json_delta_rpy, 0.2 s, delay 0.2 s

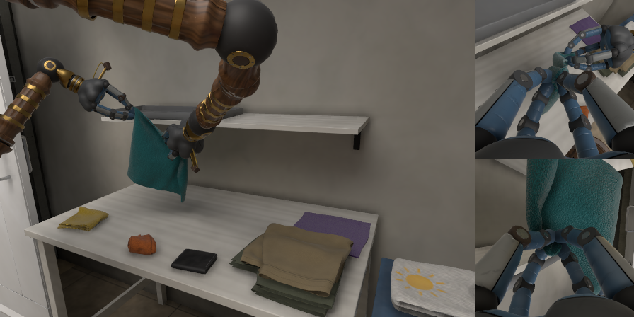R 735 -100 295, 47 77 -44, -44 63 64, 5, tips 0 -10 177, 10 1 177, -2 15 178, -20 -1 178. L 684 52 425, 54 -63 -56, -8 -70 71, 2, tips 0 10 180, 13 -3 181, 2 -11 180, -11 3 182. Base. Camera -153 -836 545, 85 46 -25, 47 -88 -3

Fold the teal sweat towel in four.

{"right": {"position": {"x": 0.4, "y": 1.5, "z": -1.7}, "rotation": {"roll": 0.2, "pitch": -0.1, "yaw": 0.6}, "grip": 0.00}, "left": {"position": {"x": 0.0, "y": -0.1, "z": 2.1}, "rotation": {"roll": 0.2, "pitch": 0.3, "yaw": -0.3}, "grip": 0.00}}
